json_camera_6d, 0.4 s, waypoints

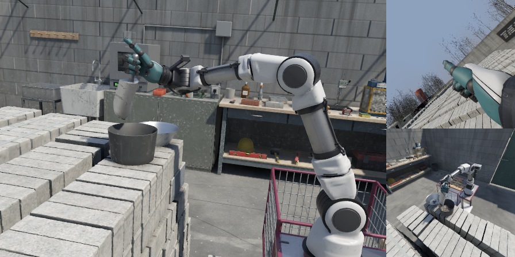R -198 -187 898, -39 22 -89, -83 -50 24, 0, tips 70 93 80, 22 41 62, 6 39 53, -12 41 47. Camera 1481, 7 -96 -26
{"arm": {"position": [-0.198, -0.187, 0.898], "rotation": [0.398, -0.836, -0.378, -0.831, -0.503, 0.238], "gripper": 0.000, "thumb": [0.070, 0.093, 0.080], "index": [0.022, 0.041, 0.062], "middle": [0.006, 0.039, 0.053], "ring": [-0.012, 0.041, 0.047]}}

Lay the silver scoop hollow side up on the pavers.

{"arm": {"position": [-0.250, -0.197, 0.939], "rotation": [0.164, -0.963, -0.216, -0.900, -0.236, 0.366], "gripper": 0.000, "thumb": [0.064, 0.096, 0.079], "index": [0.022, 0.043, 0.060], "middle": [0.005, 0.043, 0.054], "ring": [-0.012, 0.043, 0.047]}}
